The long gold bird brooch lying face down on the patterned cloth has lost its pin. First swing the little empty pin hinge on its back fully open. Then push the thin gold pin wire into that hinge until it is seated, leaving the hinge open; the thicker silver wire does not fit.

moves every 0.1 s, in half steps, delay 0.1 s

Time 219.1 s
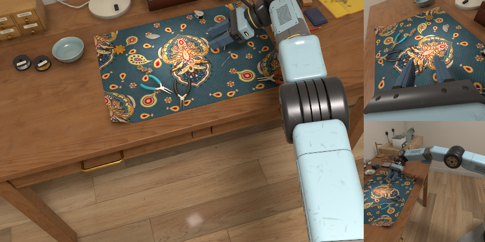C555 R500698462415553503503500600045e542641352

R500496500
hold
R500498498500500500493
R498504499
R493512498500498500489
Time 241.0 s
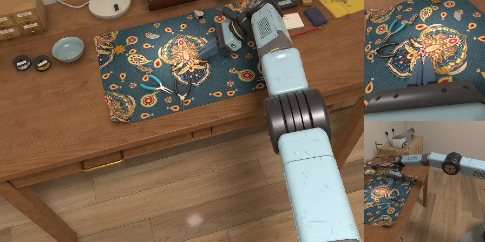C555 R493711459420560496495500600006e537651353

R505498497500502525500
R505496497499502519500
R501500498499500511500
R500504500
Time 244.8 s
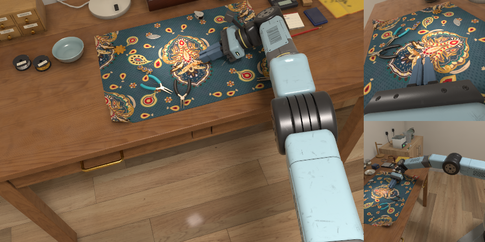C555 R493713457412547497497500600006e540652353

hold
R501498498
R502496500
R502492501500500500508
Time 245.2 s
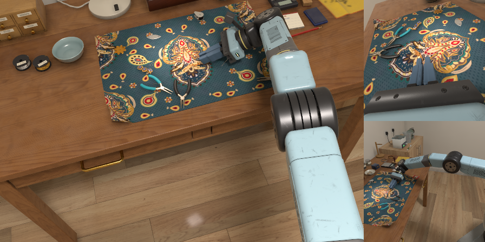C555 R493713456412547497497500600006e539649353

R505488503
R505488503
R504492501
hold
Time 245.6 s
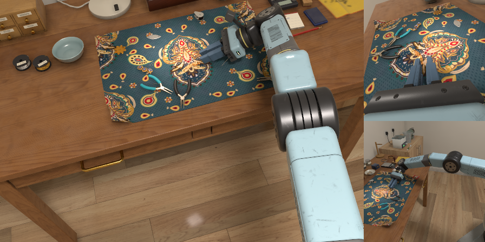C555 R493711457412547497497500600014e540649353

hold
R500496500
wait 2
R500498500500494500494
R502498500500490500500
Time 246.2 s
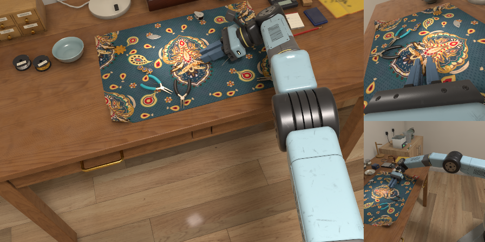C555 R493711457412547497496500600014e540649353

R501504498
R501500498
R500500500
R502502500
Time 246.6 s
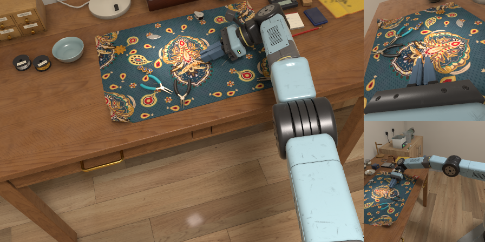C555 R494712457412547493492500600007e541657353

R502504500
R500504500
R500510498
R500514498
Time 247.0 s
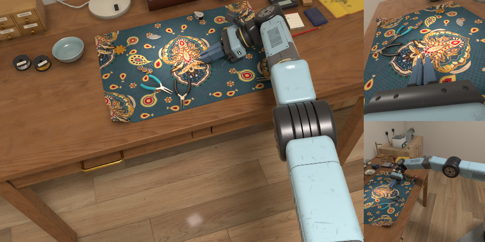C555 R494713457412547493492500600007e542659353

R500516498
hold
hold
R500516498499500496495
hold
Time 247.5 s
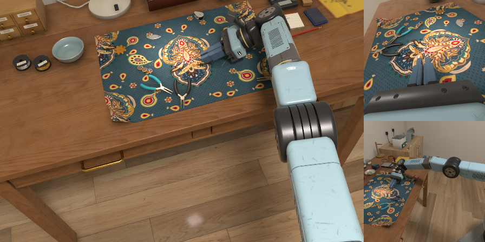C555 R494713457411546493492500600007e542661353

hold
hold
hold
hold
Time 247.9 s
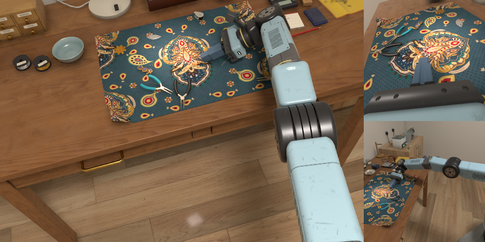C555 R494713457411546494492499600000e542661353

hold
hold
R500512498
R500506498
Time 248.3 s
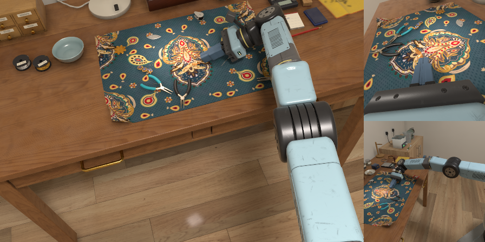C555 R494713457411546493492500600000e542661353

R500500498
R500496500
R500488500
R502482500
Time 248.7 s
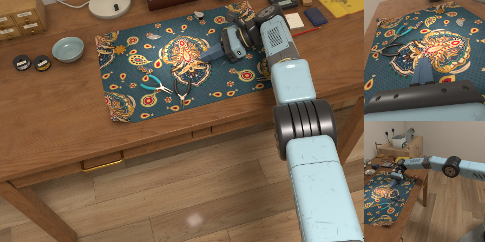C555 R494713457412547493492500600000e542659353

R501482498
hold
R500494500
hold
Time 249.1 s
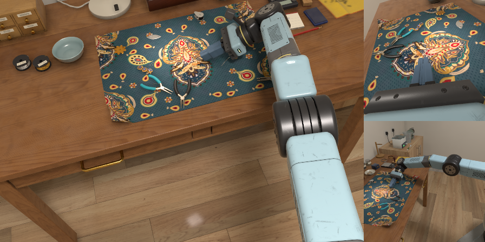C555 R494710457412547493492500600000e541655353

hold
R500496498506496500500
R500496498514492498500
R501494498520488497500
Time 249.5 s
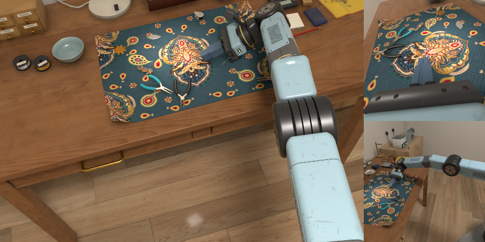C555 R494710457412547493491499600000e541656353

R501494496524486496500
R500498494525484494500
R500498494523486494500
R501498496518490497500
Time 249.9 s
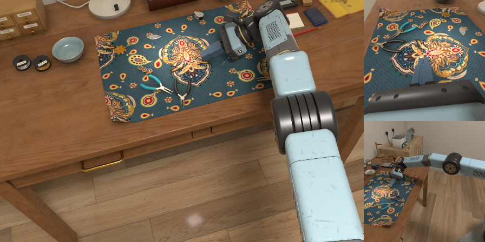C555 R493710456414551492481483597000e540652353

R499498496512492499500
R500498498506496499500
R500498500
hold
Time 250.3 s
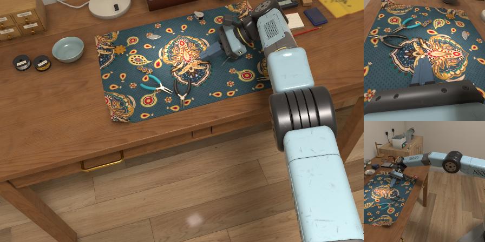C555 R493711455416553492475474593000e539648353

hold
hold
hold
R500498498
hold
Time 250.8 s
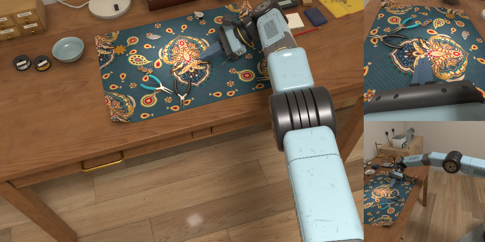C555 R493711455416554493475474593000e539649353

R498498499
R498498499
hold
R498496499
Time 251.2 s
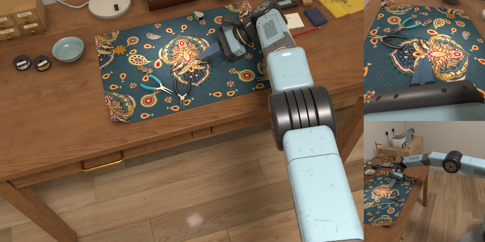C555 R493711455416553493475474593000e538648353

hold
R498496499
hold
hold
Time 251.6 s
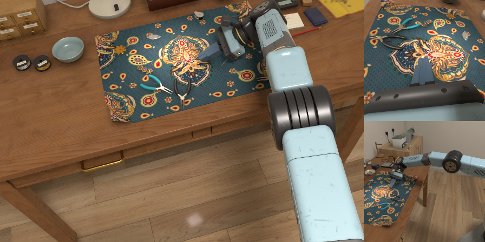C555 R492711455416554493475474593000e538648353

hold
hold
hold
hold
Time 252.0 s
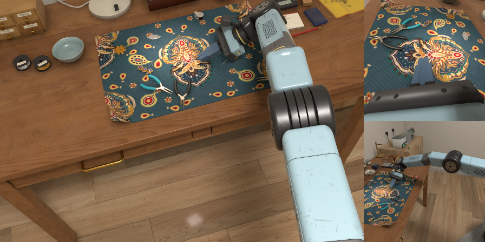C555 R492711455416553493475474593000e538648353

R501498498493506496500
R501498498486512493500
R500496498482514492500
R500496498480512493500
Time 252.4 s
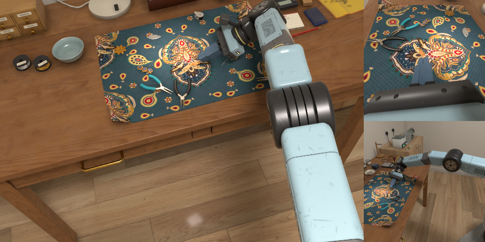C555 R492711455417556494480481596000e537645353

R502496500484508494500
R506498500493504496500
R506498500498500499500
R506496500
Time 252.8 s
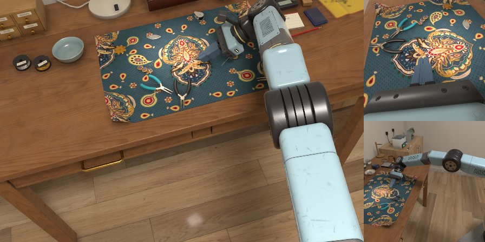C555 R493711455419558492484491598000e536645353

hold
hold
hold
R500494500501500498500
